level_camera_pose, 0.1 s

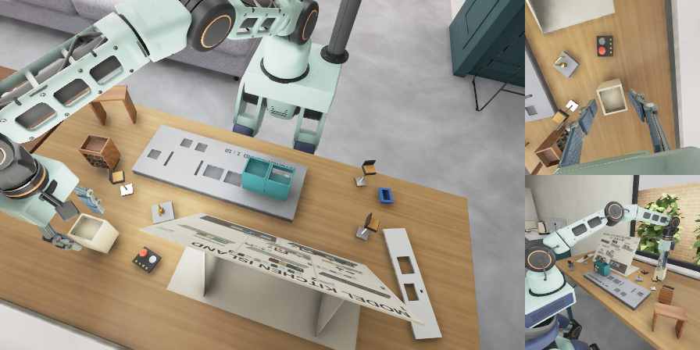R -337 575 221, 1 100 1, -28 1 -96, 71. Base. Camera 679, 5 85 53, 100 -6 0
R416644305501600501472501404071 B500500500

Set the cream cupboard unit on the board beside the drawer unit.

R416645305501600501472501404071
